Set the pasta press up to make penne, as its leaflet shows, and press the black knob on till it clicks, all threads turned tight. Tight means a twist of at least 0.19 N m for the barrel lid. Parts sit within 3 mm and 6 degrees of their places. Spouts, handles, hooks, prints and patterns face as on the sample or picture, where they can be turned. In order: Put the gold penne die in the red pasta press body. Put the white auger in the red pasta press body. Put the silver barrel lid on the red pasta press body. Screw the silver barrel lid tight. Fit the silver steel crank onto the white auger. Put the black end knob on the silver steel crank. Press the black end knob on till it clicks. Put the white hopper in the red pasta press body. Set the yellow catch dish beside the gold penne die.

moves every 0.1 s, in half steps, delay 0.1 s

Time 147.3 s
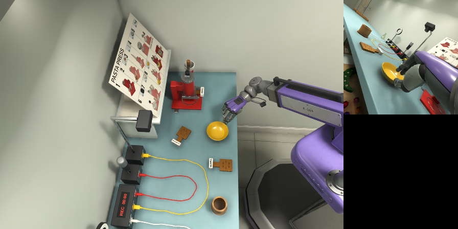C558 R541791409456584468433446450018t515531622i524564623m506563623r491531578l482532570e593752424

R494528497
R493526495
R495522494
R498514496
hold
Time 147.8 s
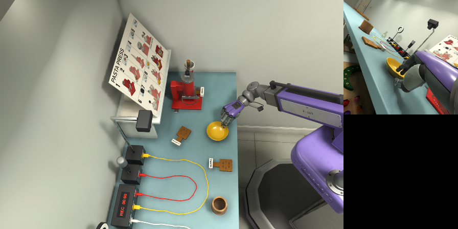C558 R539799407456584468433445450018t515531622i524564623m506563623r491531578l482532570e591759424

hold
R502498500
Rt500502500i500497500m500498500
Rt500506500i500494499m500495500
R502500500i500494499m500495500
Rt499505500i500495499m500495500
Rt499505500i500495499m500495500
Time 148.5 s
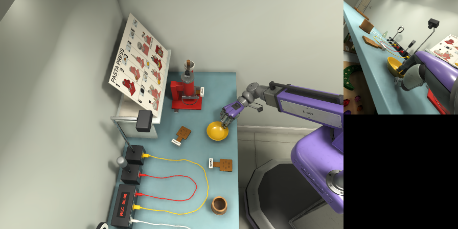C558 R539800407456584468433445450008t516536622i524559622m506559623r491531578l482532570e591760424

Rt500505500i499500500m500495500
Rt500503500i500501500m500495500
Rt501505497i499497499m500498498
Rt502513494i499492498m499494496r500499496l501500498
Rt503520490i498489496m499490494l502499496
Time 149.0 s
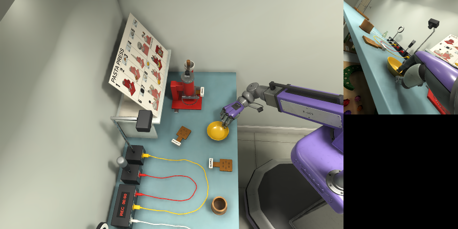C558 R539800407456584468433445450002t515539622i524556621m507555623r491531578l482532570e591760424

Rr500499496
Rt502520491m499490495r500499496l502499496
Ri498491497r500499496l501499496
R502496500r500499496l501499496
R500482500t503519491r500499496l501500496
